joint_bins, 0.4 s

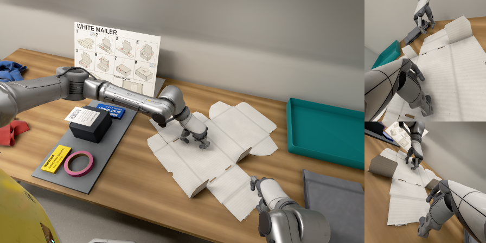R joints 30 53 -42 107 70 -45 -13, 621 -207 37, 8 16 -98, 55 81 18, 28, tips 15 20 122, 17 81 123, 6 47 81, -11 44 71. L joints 45 43 -61 101 61 -49 -2, 629 93 6, 0 -1 -100, -45 89 -1, 27, tips 15 -20 122, 17 -80 123, 7 -47 80, -11 -44 72. Torso joints 762. Base. Camera 233 -254 754, 45 48 -76, 75 -66 3

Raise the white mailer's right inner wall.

130 129 128 122 137 129 117 68 128 128 128 128 128 128 128 128 128 128 128 128 128 127 127 125 129 129 126 65 128 128 128 128 128 128 128 128 128 128 128 128 128 128 128 128
